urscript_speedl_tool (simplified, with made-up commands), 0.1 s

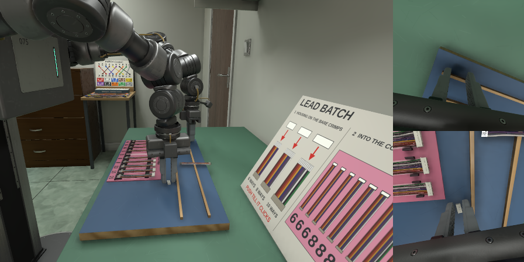R -70 305 578, 0 100 0, 96 0 28, 15. L -17 294 915, 0 100 0, 30 0 -95, 28. Camera 339, 1 28 96, 100 -2 0

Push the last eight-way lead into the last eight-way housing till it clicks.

right: speedl(in_tool([0.019, 0.005, -0.053, 0.00, 0.00, 0.61]), a=5)
right: rq_move(208)
left: speedl(in_tool([0.000, 0.000, 0.000, 0.00, 0.00, 0.00]), a=5)
left: rq_move(191)
